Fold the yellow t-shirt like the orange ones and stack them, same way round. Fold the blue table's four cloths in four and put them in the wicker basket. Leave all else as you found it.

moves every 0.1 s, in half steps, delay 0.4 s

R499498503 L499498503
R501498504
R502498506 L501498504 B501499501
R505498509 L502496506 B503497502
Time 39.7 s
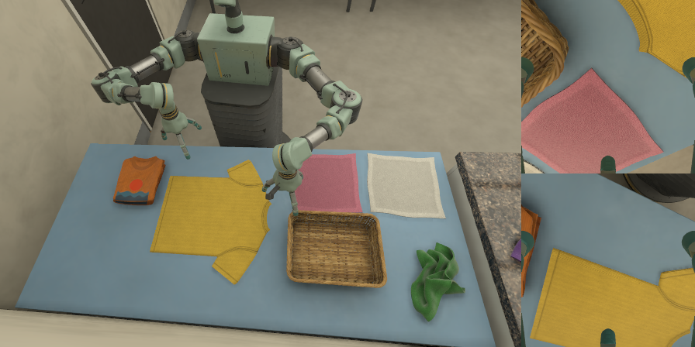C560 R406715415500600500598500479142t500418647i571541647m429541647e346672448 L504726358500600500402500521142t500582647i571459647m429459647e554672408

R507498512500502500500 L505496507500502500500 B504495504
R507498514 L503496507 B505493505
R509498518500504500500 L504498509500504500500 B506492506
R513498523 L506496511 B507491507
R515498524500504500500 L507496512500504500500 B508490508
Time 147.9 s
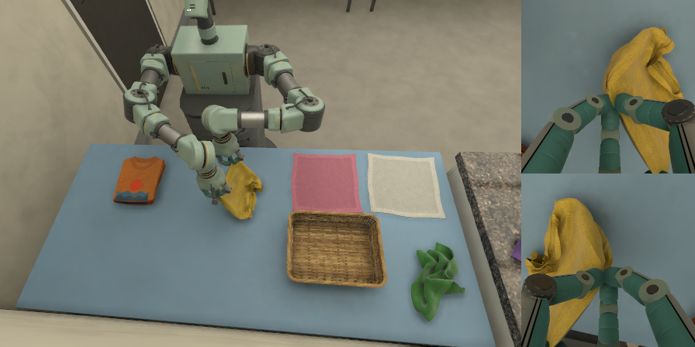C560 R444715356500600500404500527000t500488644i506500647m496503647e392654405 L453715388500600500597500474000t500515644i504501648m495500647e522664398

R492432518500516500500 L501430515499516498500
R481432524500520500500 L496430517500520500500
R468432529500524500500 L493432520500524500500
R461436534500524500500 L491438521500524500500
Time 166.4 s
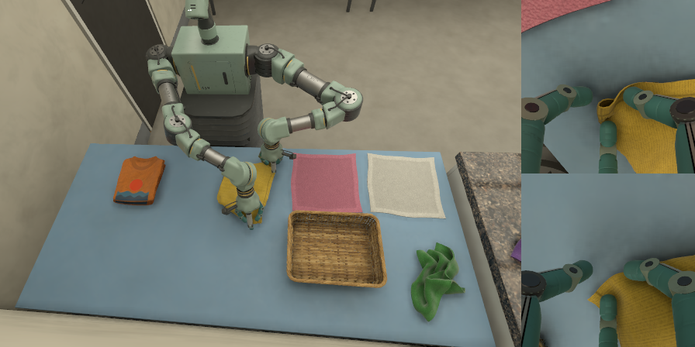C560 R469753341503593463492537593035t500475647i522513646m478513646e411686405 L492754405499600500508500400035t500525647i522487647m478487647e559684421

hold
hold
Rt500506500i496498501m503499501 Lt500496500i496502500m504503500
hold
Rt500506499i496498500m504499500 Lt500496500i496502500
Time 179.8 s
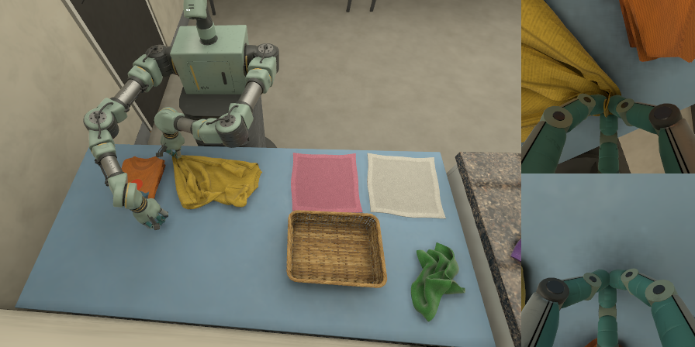C560 R381750345510600499402509483000t500494646i506505647m492504647e347677409 L385750422480598502402480492001t500508646i507495648m492496646e461679396

R518468513503538501500i505502500m496502500
R520470514503542503500t500500501m499500500
R525472514503544503500i500499500
R527476515503546503500m500499500
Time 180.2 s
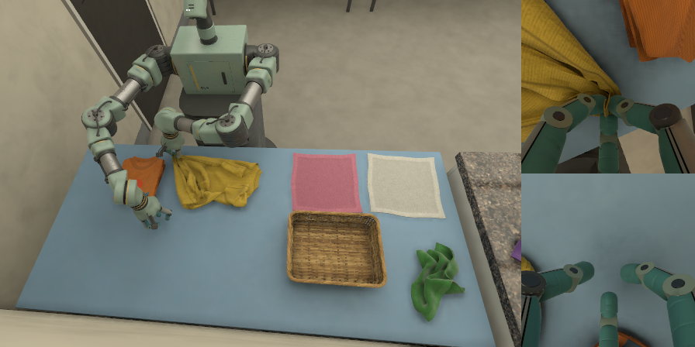C560 R382747346509600499400509496035t500473646i520514647m479513647e346675409 L385750422480598502402480492001t500508646i507495648m492496646e461679396

R528480517503548503500
R529484519501550502500
R531486520501552502500t500501500i499499500m501499500
R534486522501552502500
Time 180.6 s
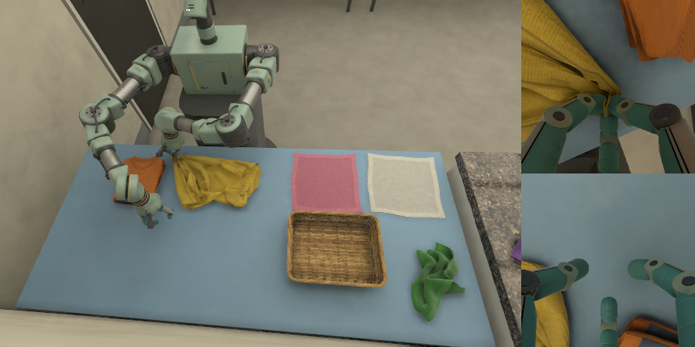C560 R385742347507600498402508518043t500471647i525516647m475515647e346672409 L385750422480598502402480492001t500508646i507495648m492496646e461679396

R536486521503552503500
R538488522503552503500
R538488522503552503500
R539490524503552503500
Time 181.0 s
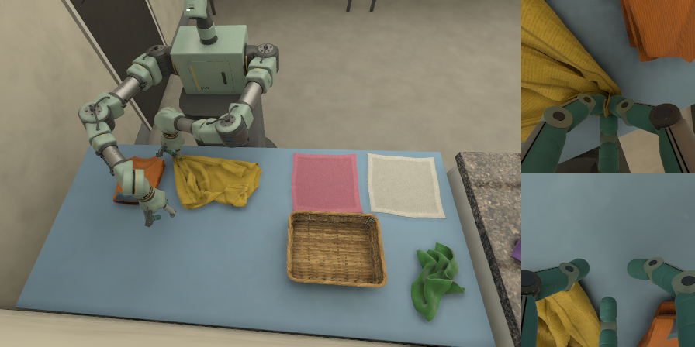C560 R389740350506600498410506544042t500471647i525515647m475515647e347671409 L385750422480598502402480492001t500508646i507495648m492496646e461679396

R539490524503550503500
R540492526503550503500
R539492524503548501500
R539494524501546502500
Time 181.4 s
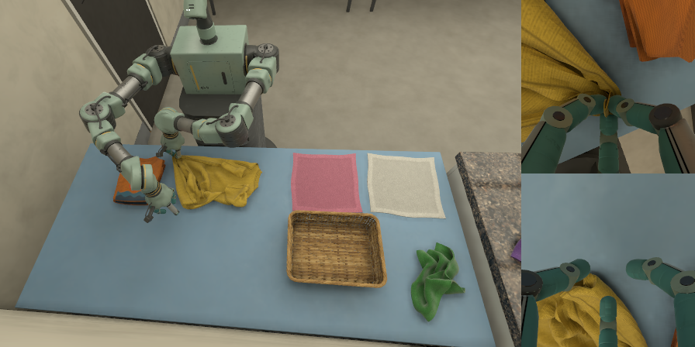C560 R395738353503600498426504567040t500472647i524514647m476514647e349669409 L385750422480598502402480492001t500508646i507495648m492496646e461679396

R538494522501542502500
R536496523501540502500
R533496520503536501500
R530496518503532501500
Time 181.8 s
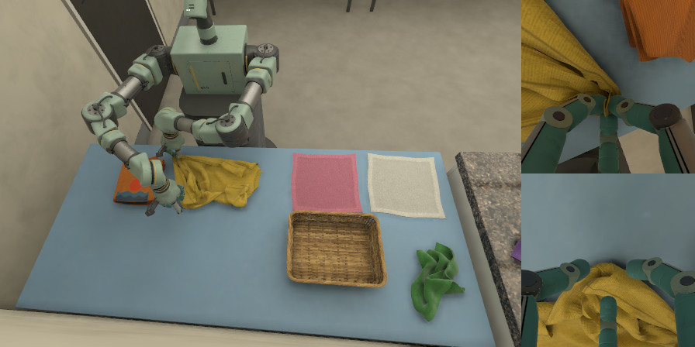C560 R400737356502600499448502585040t500472647i524514647m476514647e351669408 L385750422480598502402480492001t500508646i507495648m492496646e461679396

R528496517503528501500
R525496514501524502500
R517496511
hold
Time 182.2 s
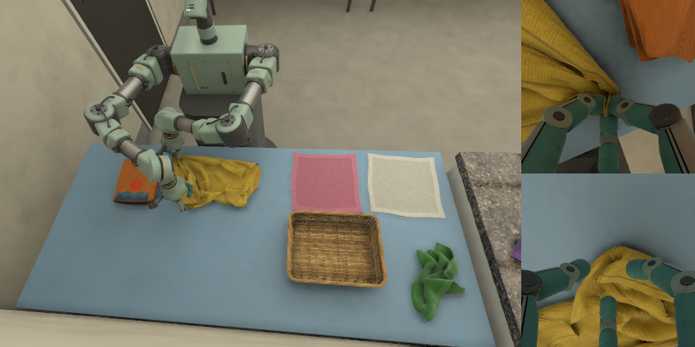C560 R406737359501600499468501595040t500472647i524514647m476514647e354669407 L385750422480598502402480492001t500508646i507495648m492496646e461679396

hold
hold
R504504505t500505500i496498500m504498500
R505512509t500506500i496497500m505497500
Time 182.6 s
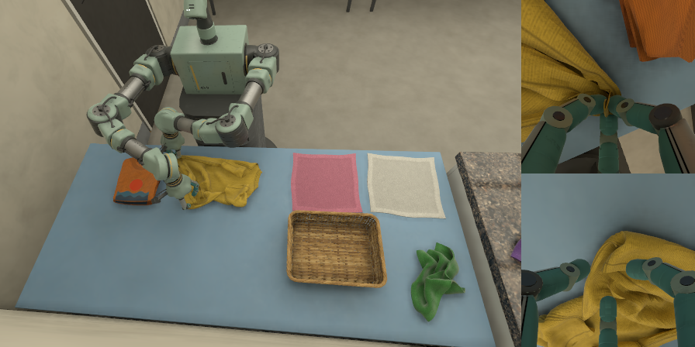C560 R410737361500600500482500598040t500472647i524514647m476514647e356669406 L385750422480598502402480492001t500508646i507495648m492496646e461679396

R507520512i496497500
R507526512t500505498i495497498m506497498
R507530512t500511495i486492493m514492493
R507534512t500500501i499500500m500499500
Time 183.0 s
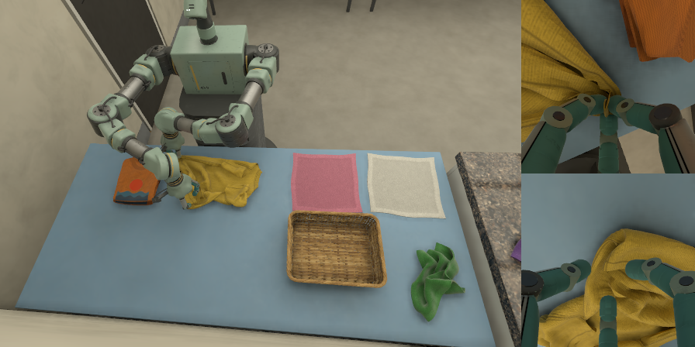C560 R410737362500600500483500599036t500474647i523513647m477513647e356669406 L385750422480598502402480492001t500508646i507495648m492496646e461679396

R506538511t500497502m497502502e501534497
R505538509e501536497
R502536506
R502534506
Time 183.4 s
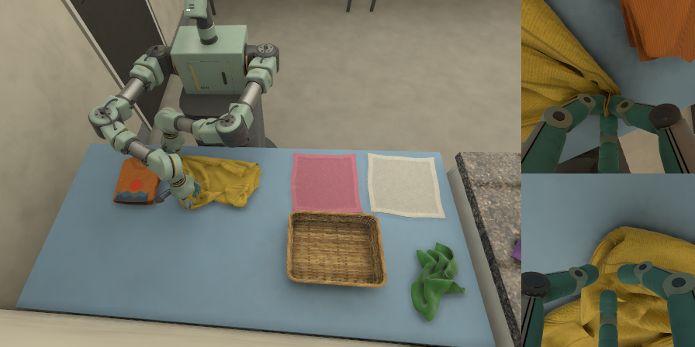C560 R411742363500600500483500598015t500483644i513508643m487508643e356671406 L385750422480598502402480492001t500508646i507495648m492496646e461679396

R501528502m499500500
R501526504
hold
hold
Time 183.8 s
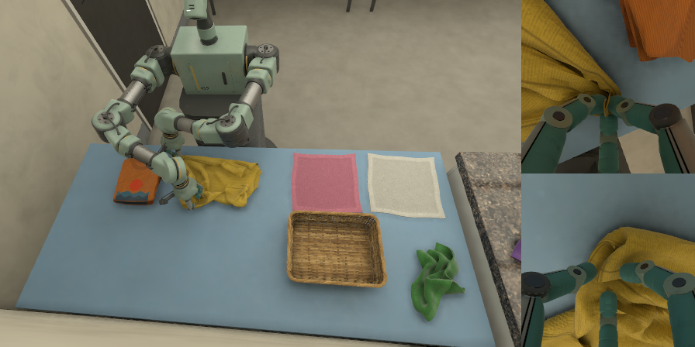C560 R412748364500600500483500598027t500478647i518511646m482511647e356676405 L385750422480598502402480492001t500508646i507495648m492496646e461679396

hold
hold
Rt500505500i497498500m504498500
Rt500506500
